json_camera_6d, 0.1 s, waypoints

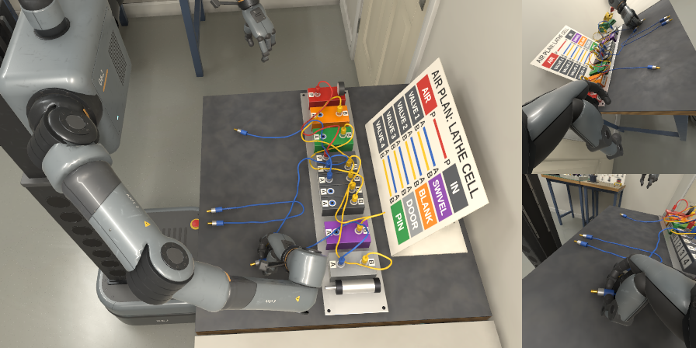R 5 221 1206, -41 57 71, -1 -78 62, 2, tips 17 31 108, 25 54 110, 6 44 65, -13 41 58. L -6 -374 1442, 5 53 85, -59 -67 45, 39, tips 17 -8 116, 27 -85 117, 6 -44 75, -13 -40 66. Base. Camera 1137, -5 -54 -84
{"right": {"position": [0.005, 0.221, 1.206], "rotation": [-0.911, -0.246, -0.332, -0.014, -0.783, 0.621], "gripper": 0.002, "thumb": [0.017, 0.031, 0.108], "index": [0.025, 0.054, 0.110], "middle": [0.006, 0.044, 0.065], "ring": [-0.013, 0.041, 0.058]}, "left": {"position": [-0.006, -0.374, 1.442], "rotation": [-0.803, 0.525, -0.282, -0.594, -0.667, 0.449], "gripper": 0.039, "thumb": [0.017, -0.008, 0.116], "index": [0.027, -0.085, 0.117], "middle": [0.006, -0.044, 0.075], "ring": [-0.013, -0.040, 0.066]}, "base": [0.000, 0.000, 0.000]}

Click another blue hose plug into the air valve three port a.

{"right": {"position": [0.013, 0.191, 1.177], "rotation": [-0.955, -0.189, -0.229, 0.018, -0.806, 0.592], "gripper": 0.001, "thumb": [0.019, 0.043, 0.103], "index": [0.024, 0.043, 0.103], "middle": [0.006, 0.045, 0.064], "ring": [-0.013, 0.042, 0.056]}, "left": {"position": [-0.007, -0.375, 1.442], "rotation": [-0.803, 0.525, -0.283, -0.594, -0.667, 0.449], "gripper": 0.040, "thumb": [0.017, -0.008, 0.116], "index": [0.027, -0.085, 0.118], "middle": [0.006, -0.044, 0.075], "ring": [-0.013, -0.040, 0.066]}, "base": [0.000, 0.000, -0.001]}
